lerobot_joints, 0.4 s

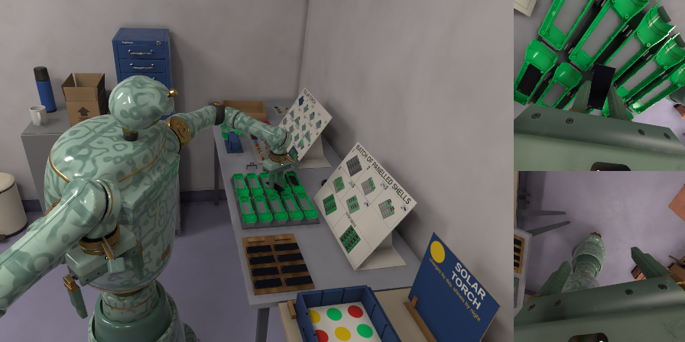R joints 118 93 -63 139 -127 164 -173, 238 -364 317, 1 1 -100, -43 -90 -1, 110. L joints 39 84 -37 107 114 -102 16, 400 476 83, 0 0 -100, -59 -81 0, 31. Torso joints 296. Base. Camera 601 -789 895, -19 84 -51, 97 25 6
{"right_j1.pos": 118.3, "right_j2.pos": 93.1, "right_j3.pos": -62.8, "right_j4.pos": 139.4, "right_j5.pos": -127.2, "right_j6.pos": 164.4, "right_j7.pos": -173.2, "right_grip.pos": 100, "left_j1.pos": 38.6, "left_j2.pos": 83.6, "left_j3.pos": -36.9, "left_j4.pos": 106.8, "left_j5.pos": 114.4, "left_j6.pos": -102.4, "left_j7.pos": 16.2, "left_grip.pos": 28, "t1.pos": 295.5, "forward.pos": 0.0, "left.pos": 0.0, "turn_left.pos": 0.0}

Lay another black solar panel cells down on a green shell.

{"right_j1.pos": 118.2, "right_j2.pos": 93.1, "right_j3.pos": -62.8, "right_j4.pos": 139.5, "right_j5.pos": -127.3, "right_j6.pos": 164.5, "right_j7.pos": -173.4, "right_grip.pos": 100, "left_j1.pos": 36.2, "left_j2.pos": 85.1, "left_j3.pos": -34.4, "left_j4.pos": 87.5, "left_j5.pos": 116.2, "left_j6.pos": -99.6, "left_j7.pos": -29.3, "left_grip.pos": 23, "t1.pos": 295.5, "forward.pos": 0.0, "left.pos": 0.0, "turn_left.pos": 0.0}
